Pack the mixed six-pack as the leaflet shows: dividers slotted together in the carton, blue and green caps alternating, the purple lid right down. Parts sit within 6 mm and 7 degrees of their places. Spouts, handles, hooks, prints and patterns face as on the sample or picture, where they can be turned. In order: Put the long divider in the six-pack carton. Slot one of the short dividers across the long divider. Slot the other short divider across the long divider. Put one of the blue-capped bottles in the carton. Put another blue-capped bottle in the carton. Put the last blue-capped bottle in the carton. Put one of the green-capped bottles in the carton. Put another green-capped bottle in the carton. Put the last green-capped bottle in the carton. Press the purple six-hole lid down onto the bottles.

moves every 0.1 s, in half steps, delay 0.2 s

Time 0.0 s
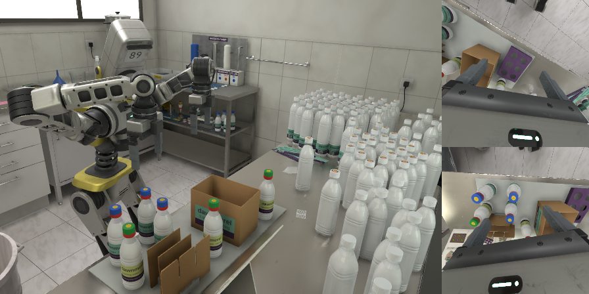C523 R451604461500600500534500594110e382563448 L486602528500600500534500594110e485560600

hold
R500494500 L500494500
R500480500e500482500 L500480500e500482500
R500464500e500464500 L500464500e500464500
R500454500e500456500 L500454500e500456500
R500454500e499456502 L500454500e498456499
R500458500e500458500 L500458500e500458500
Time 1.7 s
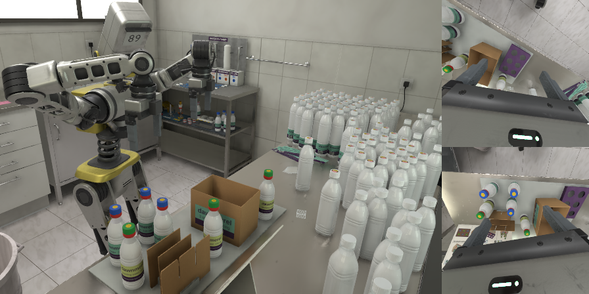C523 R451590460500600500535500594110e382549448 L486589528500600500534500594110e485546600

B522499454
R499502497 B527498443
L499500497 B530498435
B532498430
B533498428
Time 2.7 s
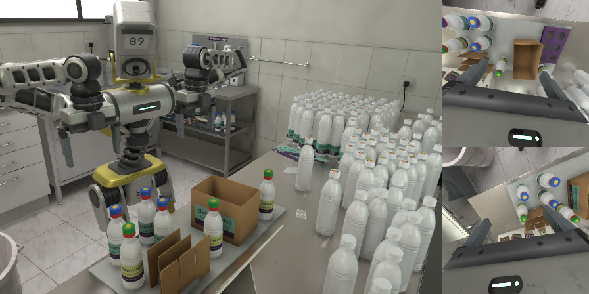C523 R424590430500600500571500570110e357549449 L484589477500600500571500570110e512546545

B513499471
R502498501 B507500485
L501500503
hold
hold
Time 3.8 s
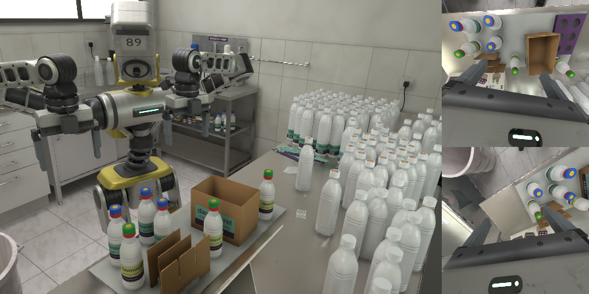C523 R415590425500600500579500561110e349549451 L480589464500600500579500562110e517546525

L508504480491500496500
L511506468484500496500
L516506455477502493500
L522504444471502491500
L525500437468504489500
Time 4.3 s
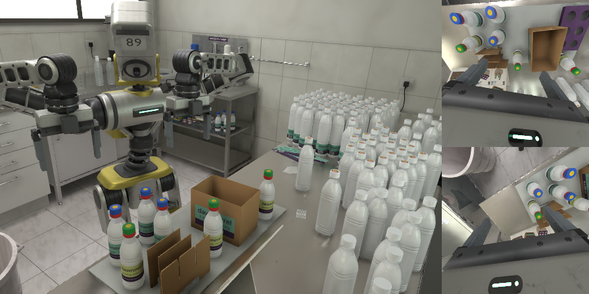C523 R415590425500600500579500561110e349549451 L481589460502600492579503562110e517547525

L527494427463508485500e501498503
L530488419458510481500e501498503
L529480415454514480500e503500503
L528470412451520476500
L526458411448524473500
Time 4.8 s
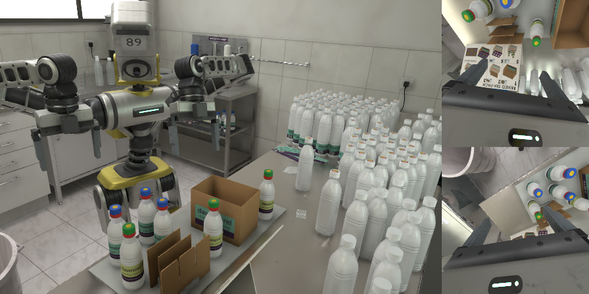C523 R415590425500600500579500561110e349549451 L488589441513591460583512554110e517547525

L517450414448528469500
L506444420447534464500e504502501
L489440429449542461500e503500503
L476442441453546456500e506504502
L461450452454550452500e507510498
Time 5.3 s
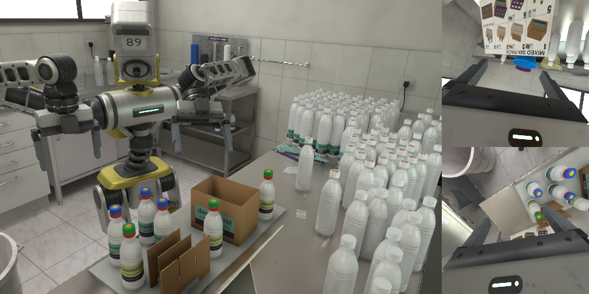C523 R415590425500600500579500561110e349549451 L494577417518557420596507526110e518549525

L447458464459554447500e506512496
L440466477461556440500e506516496
L437472486463554431500
L437482497465552426500
L438496506464550421500
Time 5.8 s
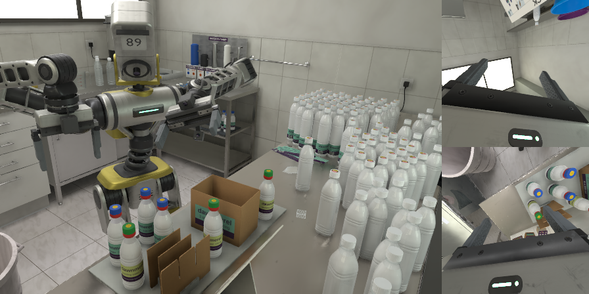C523 R415590425500600500579500561110e349549451 L482564405489517402591461483110e519551524

L439514513465550420500
L447528520466550418500
L459542527466550411500
L474554533468548406500e505510498
L489566534468548406500e504508500
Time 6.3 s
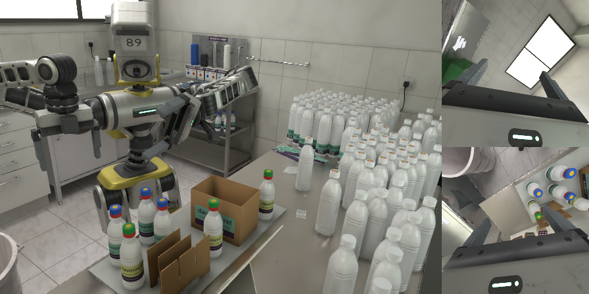C523 R415590425500600500579500561110e349549451 L465565407451509413525406476110e521557521

L506574535472548407500e504508500
L521578534479546412500e503506499
L536578534483544418500e502502501
L545578533487542424500e503506499
L553570529493540431500e503508499
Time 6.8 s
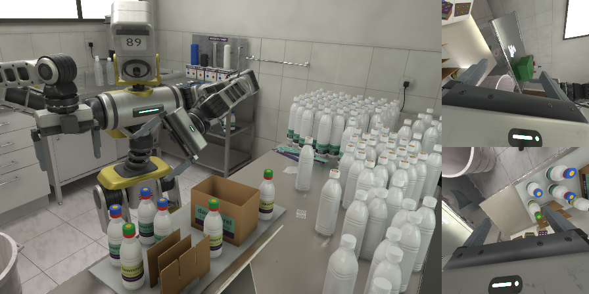C523 R415590425500600500579500561110e349549451 L464584416436541435438422512110e522559521

L558564527497536437500e501504498
L561554526499532444500e502502501
L559546525502528451500e502502501
L554536521504524458500e501504498
L547528516505518465500e499502497
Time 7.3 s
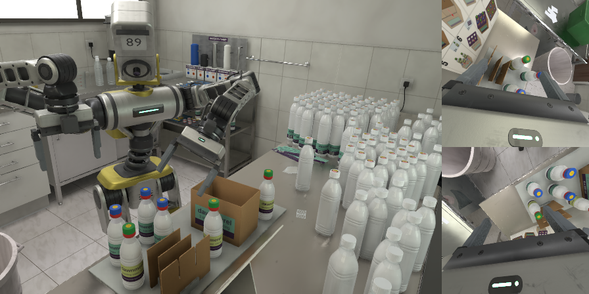C523 R415590425500600500579500561110e349549451 L479602425453574452414475545110e523561521

L537522515504514474500e500500500
L528516511504510480500e498498499
L519510507503506488500e499500497
L507504503502504494500
hold
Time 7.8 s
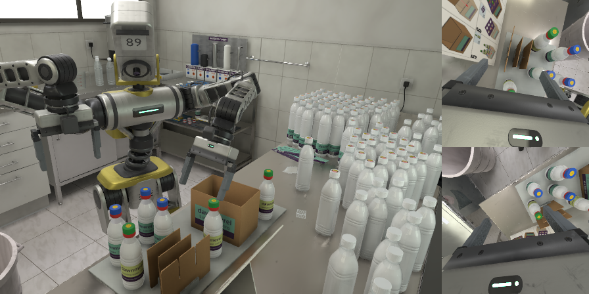C523 R415590425500600500579500561110e349549451 L491610429470587461419498559110e523561521

hold
hold
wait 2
R496500499500502500500
R493500497501504498500
R489500496501506496500
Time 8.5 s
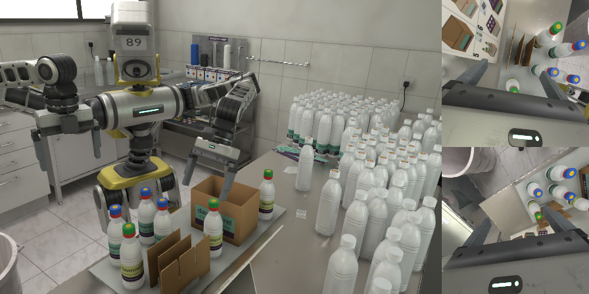C523 R414590425500600500579500561110e349549451 L492611430472588463420500560110e523561521

R483500493501510496500e484504509
R477500493501512496500e480504513
R475500492502514494500e476512512 L502500501
R471502491503516493500e474516511
R469506492503520493500e471518514
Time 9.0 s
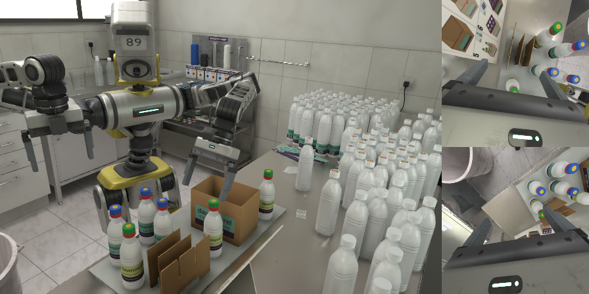C523 R410590423504600501584496554110e345551453 L492611430472588463420500560110e523561521

R466508493506520491500e469524514
R468510494509520488500e470530512
R470514495509520488500e470534512
R474518496510520487500e472536511
R477522498512520485500e473542509
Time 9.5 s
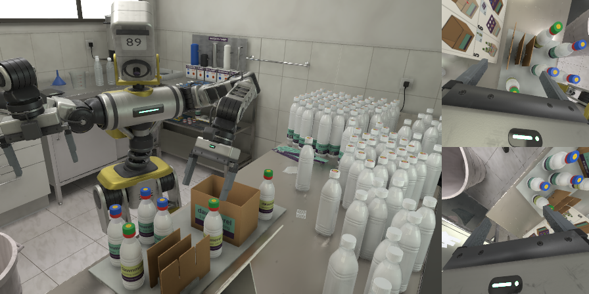C523 R401592421514599506592485537110e337557456 L492610430472588463420500560110e523561521

R483526500514518486500e477550504
R491530501514516486500e483552500
R501530503515514484500e488552497
R511530504517512485500e494552493
R520530508519508486500e501552487
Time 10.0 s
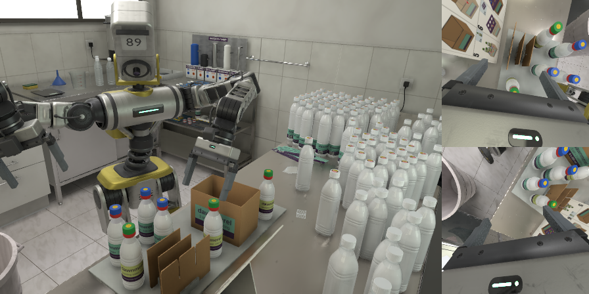C523 R397599421529595514593469518110e330570458 L492610430472588463420500560110e523561521

R531530510519504486500e510552480
R541528512518502488500e514554480
R546524514516500491500e524548473 Le500500500
R552518514517502494500e530540469
R564514512520506497500e538536463
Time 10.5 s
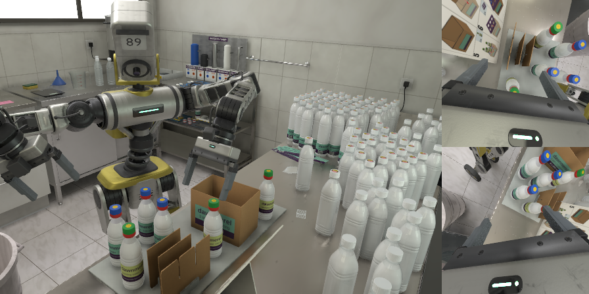C523 R405607423542586528589455506110e331585454 L492610430472588463420500560110e523561521

R565512509521512502500e543522463
R562510505520516508500e544516466
R562506505519518512500e551506462
R564504506516518515500e547496467
R562500507512518518500e552488467
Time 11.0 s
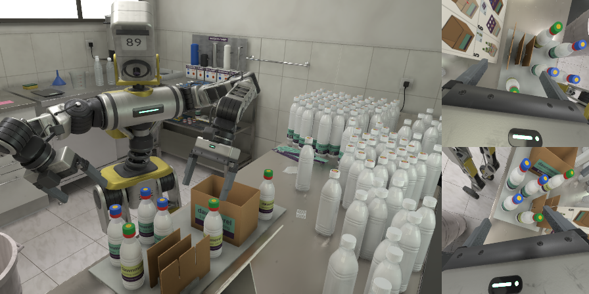C523 R422610426544581539590457489110e342593444 L492610430472588463420500560110e523561521

R556498509510518519500e550484470
R553496508507518520500e549478474
R549494506503518520500e548470476
R545494507500518522500e544464481 Le500504500
R539492505498518521500e540462486 Le500504500
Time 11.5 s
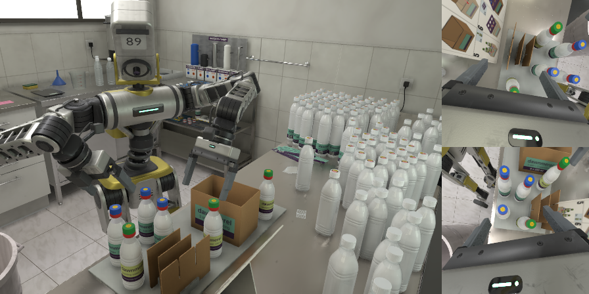C523 R438610428535584541592476469110e356590436 L492610430472588463420500560110e523561521

R533490502496518520500e534462490
R528490500495518519500e535460492
R522492498493516517500e527466496
R519490497492516514500e524466499
R514490497490516513500e522466500
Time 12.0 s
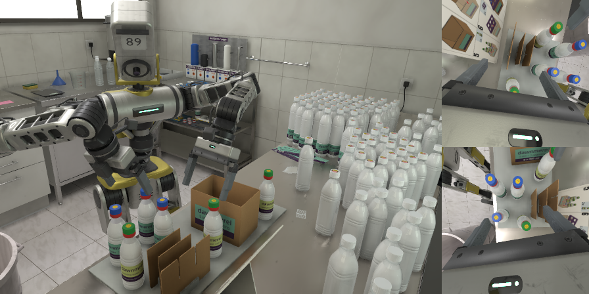C523 R447608429524591533589493454110e367579432 L492611430472588463420500560110e523561521

R512492496491514512500e519472501
R510492495494512510500e516472502
R506494496495510507500e512476503
R503494497496508505500
R503496499497504503500
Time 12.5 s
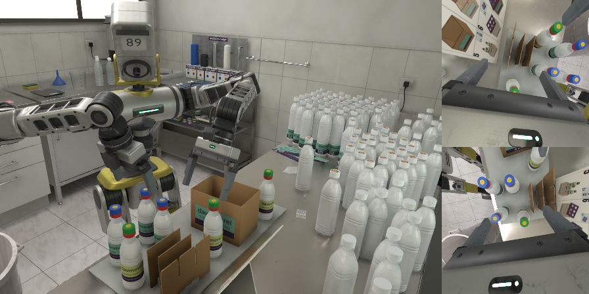C523 R451605428517596523582499443110e373571432 L492610430472588463420500560110e523561521

hold
hold
R501510496500500500460 L498508493500500500460
R504524495499502502460 L498520482500500500460
R507544494499502502460 L498540471500500500460
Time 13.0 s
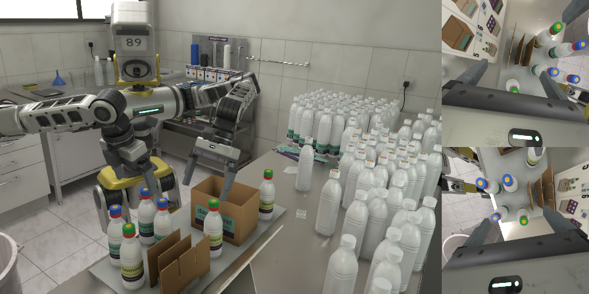C523 R451605427516597521580500440110e374568432 L492611430472588463420500560110e523561521

R509558493500500500460 L499558465498500499460
R507558494500500500460 L498574467498500499460
R503550497500500500471 L499580476500500500486
R500536500 L501572487
R500522500 L500556496
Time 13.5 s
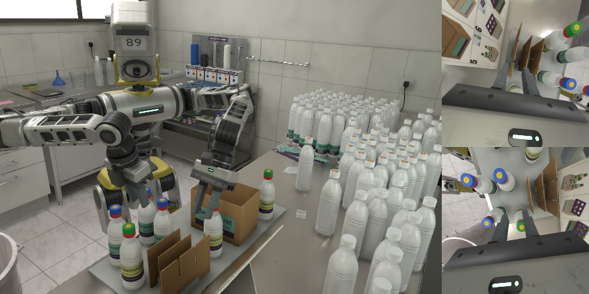C523 R453618426515597521580500440024e375573431 L492625422472588462420500560024e519570514

R500510500 L500538500
L500524500
L500510500
hold
hold
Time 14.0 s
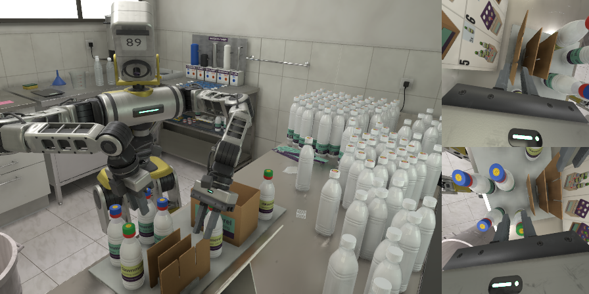C523 R453623426515597521580500440024e375576431 L492637421472588462420500560024e518578512

hold
L500512500
L502524501
L502536501
L502542501
L499536502
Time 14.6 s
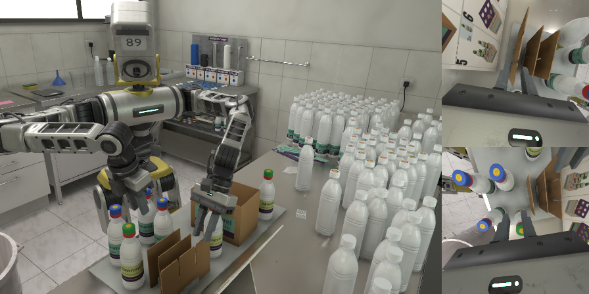C523 R453622426515597521580500440024e375575431 L492640421472588462420500560024e518579512

L500522500
L500512500
hold
hold
L500498500500500500476
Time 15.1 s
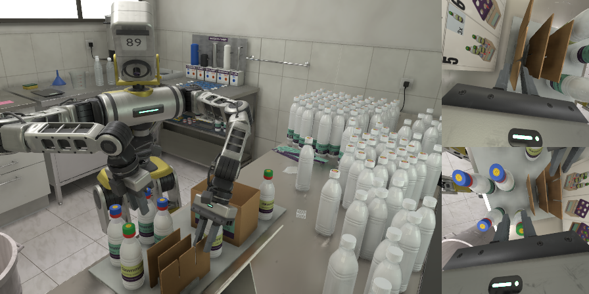C523 R453622426515597521580500440024e375575431 L492648421472588463420500560024e518584511

hold
hold
hold
hold
hold
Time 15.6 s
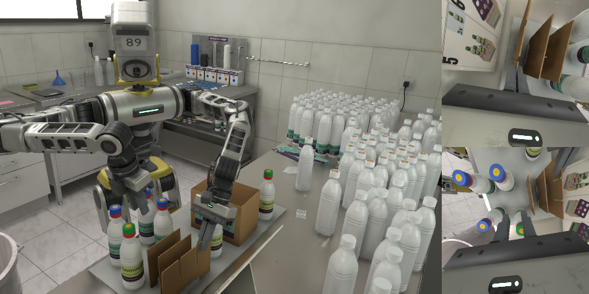C523 R453622426515597521580500440024e375575431 L492648421472588463420500560002e518584511

L500488500
L500472500500498500500
L500452500
L500436500500494500500
L503418499500484500500e500440511
L503406499500476500500
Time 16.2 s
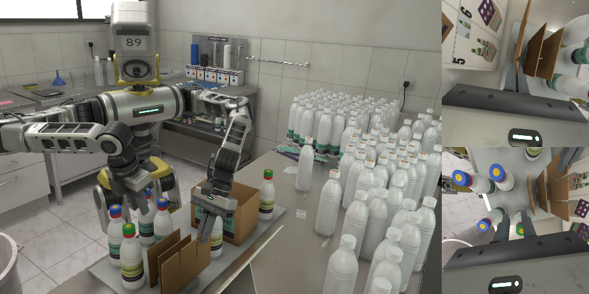C523 R453622426515597521580500440024e375575431 L492640421472588462419500559002e518580512

L503398499500472500500
L503398499500472500500
L504398500500472500500
L504400501500470500500
L503420514500468500500
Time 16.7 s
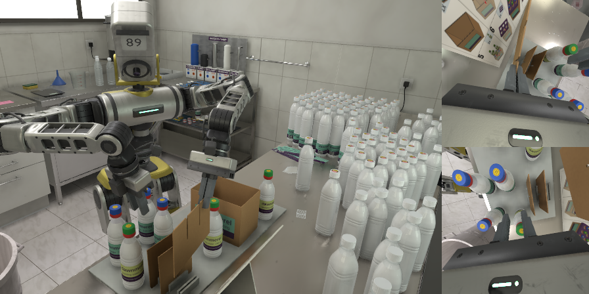C523 R453622426515597521580500440024e375576431 L493613421482588456408500538002e517563515

L505446532502466501500
L508472550502464501500
L508492561502464501500e507442552
L507502565502464501500
L504502566502464501500
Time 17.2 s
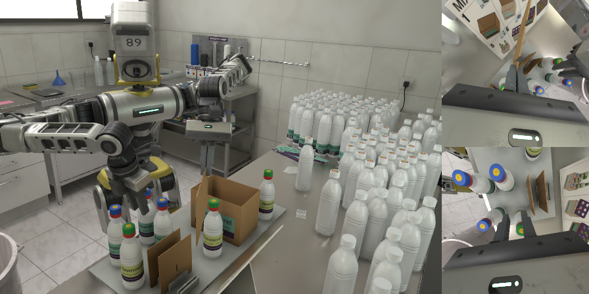C523 R453622426515597521580500440024e375576431 L494597429497588453400500507002e515547523

L506502567502464501500
L507500565504464501500
L507500565504464501500
L506502567502464501500
L506502567502464501500
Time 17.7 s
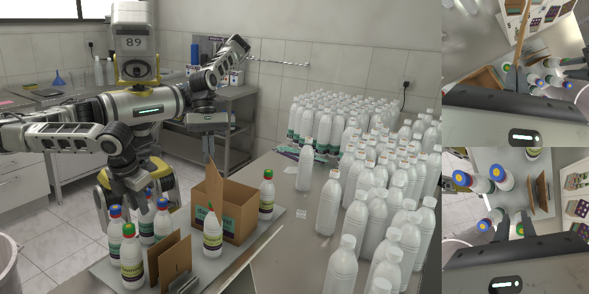C523 R453622426515597521580500440024e375575431 L496597447512589456404499472002e514534536

R502500501 L506502567502464501500e489474539
R509506495 L506502567504464501500e499484536
R519514490e518498498 L505502569504464501500e506490533
R533526481e534500496 L505500569502464501500e515498532
R548534472 L506502567502464501500e519502529
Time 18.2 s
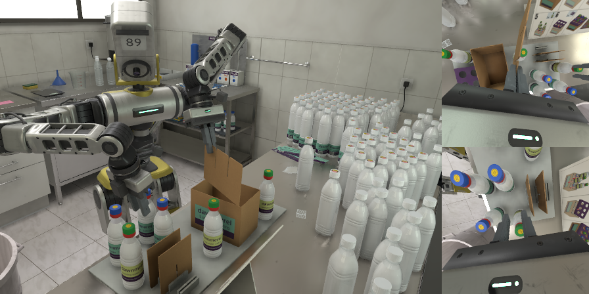C523 R454623425515597521580501440024e376576431 L497598466525590464419499441002e511526548

R559544465 L505504564502466501500e516502526
R561546464 L504508562502468501500e517504522
R552540471499498497500 L503524546502476501500e513506510
R541530478 L502538529502484501500
R526520482 L499536513502492501500
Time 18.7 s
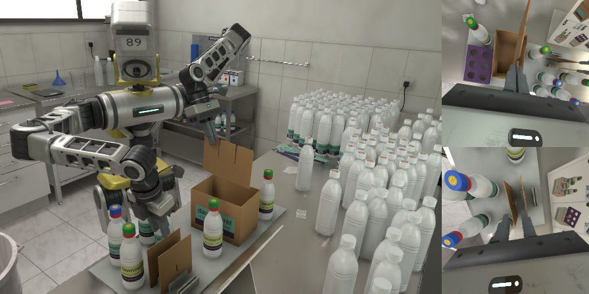C523 R469634417515597521580501440024e391578430 L499599484534590474442499419002e515526556

R515512489 L500524504
R509506495 L500512500
hold
hold
hold
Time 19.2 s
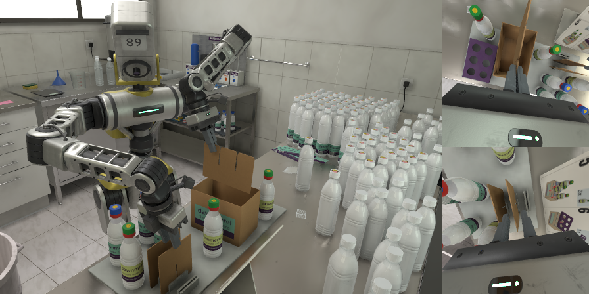C523 R474638414516597521580500441024e399581430 L499606487535591477446500416002e516527554

R498510499 L500508500
R498524499 L498516499
R500538500 L498518499
R500544500 L500516500
R500536500 L503512497
R500524500 L506508496
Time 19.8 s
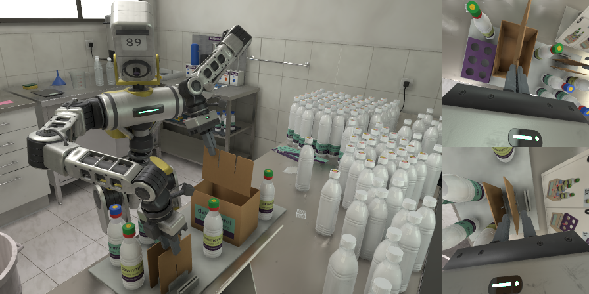C523 R474644414516597521580500441024e399584430 L499609487535591477446500416002e516527552

R500510500 L503510499497500497500
R500502500500500500476 L499516504495500496500
L493524506496500494500
R500500500 L494534504496500494500
L495550502
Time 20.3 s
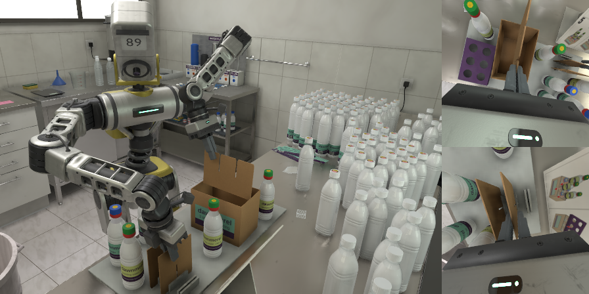C523 R474648414516597521580500440002e399586430 L499613487537589475446499416002e516528551

L497562501
L500572500e491520451
L500578500e490524444
L500576500
L500568500e511544451
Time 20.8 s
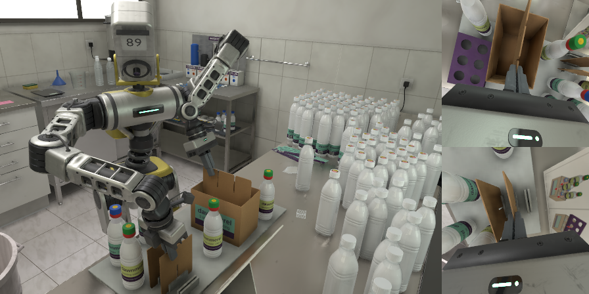C523 R474648414516597521580500440002e399586430 L498630487539588474446499416002e513530540

L500556500e525552463
L500542500e530550473
L500528500e526538484
L500518500e516526491
Le510514497
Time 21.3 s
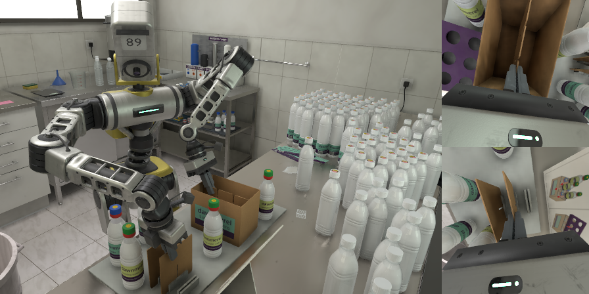C523 R474648414516597521580500440002e399586430 L498645487539588474446499416002e517542528

hold
hold
R500488500
R500472500
R500452500
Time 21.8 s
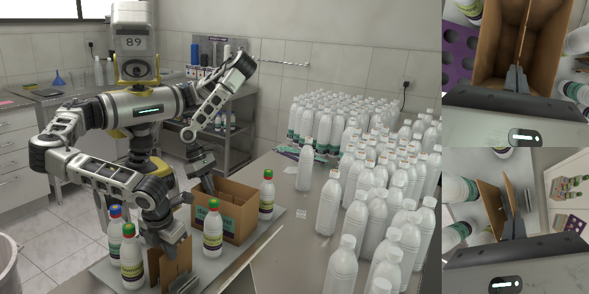C523 R474648414516597521580500440002e399586430 L498647487539588474446499416002e519546527

R500434500
R500416500
R500404500
R502398501
R500398500
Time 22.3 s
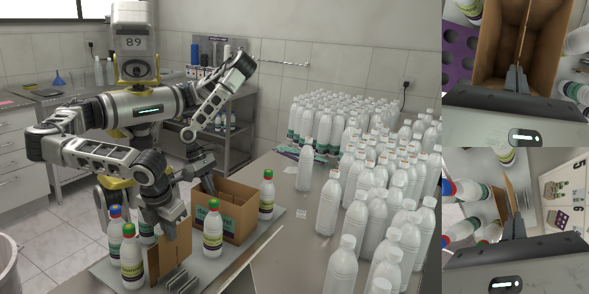C523 R474630414516597521580499440002e399580430 L498647487539588474446499416002e519546527

R502398501
R505402509
R523428535
R542460564499498502500e528470515
R555484580e530478516
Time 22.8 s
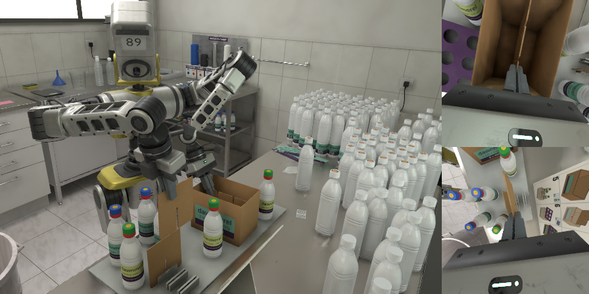C523 R475603415516597521580499440002e402568433 L498647487539588474446499416002e519546527

R559496586500498500500
R556502587
R556502587501496498500
R558502587
R558502587502498501500
